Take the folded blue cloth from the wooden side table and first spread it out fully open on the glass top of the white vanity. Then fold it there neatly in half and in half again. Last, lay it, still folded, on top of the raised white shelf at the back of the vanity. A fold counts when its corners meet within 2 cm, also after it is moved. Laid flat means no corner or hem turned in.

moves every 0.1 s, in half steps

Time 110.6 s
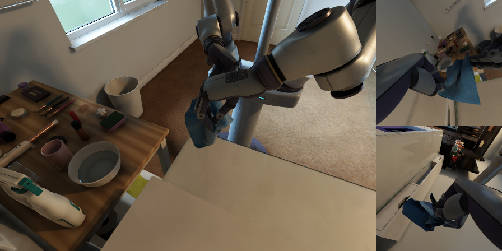C547 R515588359455538419588500452000t515544637i522552637m505553639r488552634 L509584330479598503597521489000t517458637i523443638m506444639r488447634

hold
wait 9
R494494500503502490500 Lt503468486i498519492r500499500
R488488501505504480500 Lt501480492i499509496m500503496r499493501
R484484501509506476500 Lt500502498i501490500m500486500r498479502
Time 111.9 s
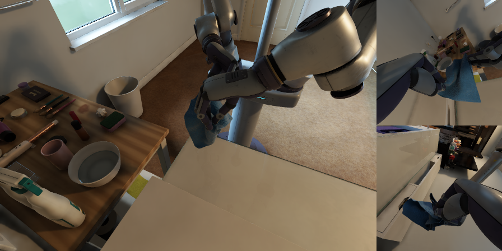C547 R513587359457543420587495450000t515544637i522552637m505553639r488552634 L509584330479598503597521489000t518458637i523443639m506444639r488445634

R482482501509506474500 L502500498502500500500t499516500i502481500m500482500r498480500
R478476503509508474500 L508500494514496507500t499520500m500486499
R478476503511510475500 L516498493527492515500t499514501i501488499m500490499r499493498
R476476501511512473500 L525496489535488520500i500496499r500495499
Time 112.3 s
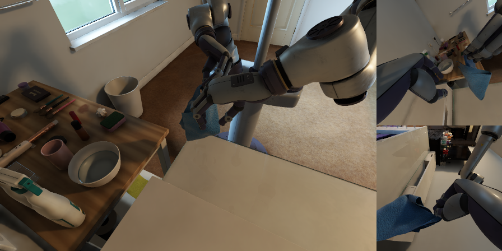C547 R509583359462556427581483444000t515544637i522552637m506553639r488552634 L511584330474596512596527494033t517474637i525424638m505425638r486425634

R476476501514514471500 L529496487539486522500
R476476501513514473500 L533496486541486524500
R474474501513516473500 L539496486545484526500
R474474503515518473500 L541498486547480526500
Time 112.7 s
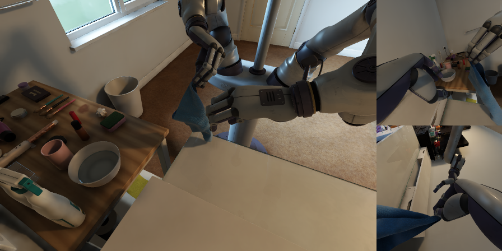C547 R504578360468571438570473433000t515545636i522552637m506553639r488552634 L517582328454582536589543516037t516475637i525422638m506422638r486421634

R476476501515520475500 L543500488547478526500
R474476499515524475500 L547504490551476527500
R474478497517526475500 L546506494551474527500
R472478495515528477500 L546512500553470527500
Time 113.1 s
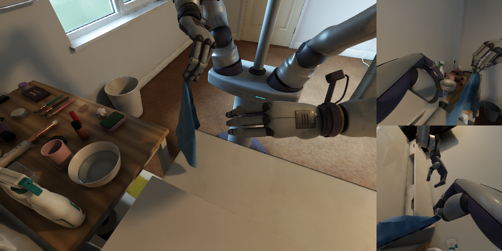C547 R499574361473584453551471419000t515545636i522552637m506553639r488552634 L526581326432553550573548548037t516475637i525422638m506422638r486421634

R470480492515530479500 L544518504555468525500
R470482492513534481500 L540524510551466521500
R470482490511536481500 L537526514549464517500
R469482488509538480500 L533528518545464514500
